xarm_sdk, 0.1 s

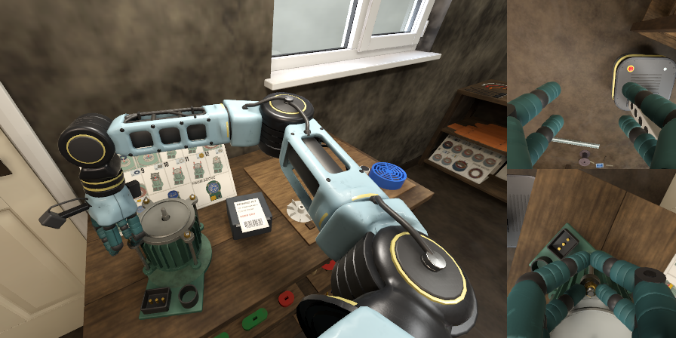R 481 -92 188, -1 16 -99, 100 5 0, 0, tips 19 -8 130, 19 6 130, -19 12 131, -19 -14 131. L 303 401 241, 0 0 -100, 0 -100 0, 56, tips 19 36 131, 19 -36 131, -19 -37 131, -19 36 131. Base. Head -49 37. Camera 109 -64 574, 52 -60 -61, -76 -65 0
right.set_servo_cartesian([480.8, -91.9, 187.6, -180.0, -9.3, 92.6])
right.set_gripper_position(0)
right.move_thumb(18.7, -7.6, 130.3)
right.move_index(18.6, 5.5, 130.4)
right.move_middle(-18.6, 11.7, 130.7)
right.move_ring(-18.6, -13.8, 130.7)
left.set_servo_cartesian([303.2, 400.7, 240.9, 179.8, -0.2, 0.1])
left.set_gripper_position(428)
left.move_thumb(18.8, 36.0, 131.0)
left.move_index(18.6, -36.4, 130.9)
left.move_middle(-18.6, -36.5, 130.9)
left.move_ring(-18.6, 36.3, 131.0)
base.move(0.0, 0.0, 0.0)
head.move(-49.4, 37.5)

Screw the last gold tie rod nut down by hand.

right.set_servo_cartesian([490.8, -94.4, 187.1, -180.0, -9.8, 56.1])
right.move_thumb(18.7, -5.8, 129.6)
right.move_index(18.6, 2.2, 128.9)
right.move_middle(-18.6, 6.1, 128.7)
right.move_ring(-18.6, -10.0, 129.1)
left.set_gripper_position(427)
left.move_thumb(18.8, 36.2, 131.0)
left.move_index(18.6, -36.6, 130.9)
left.move_middle(-18.6, -36.7, 130.9)
left.move_ring(-18.6, 36.1, 131.0)
head.move(-49.3, 37.5)
